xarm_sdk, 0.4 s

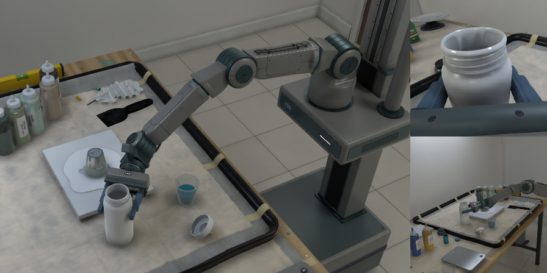R 896 157 880, 66 73 -17, 74 -67 0, 73. Camera 1290 1155 2040, -42 -64 -64, -86 51 5
arm.set_servo_cartesian([896.1, 157.5, 880.4, -178.8, -80.5, 46.6])
arm.set_gripper_position(561)

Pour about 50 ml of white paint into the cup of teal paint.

arm.set_servo_cartesian([896.3, 157.5, 891.2, -178.7, -80.5, 46.5])
arm.set_gripper_position(484)
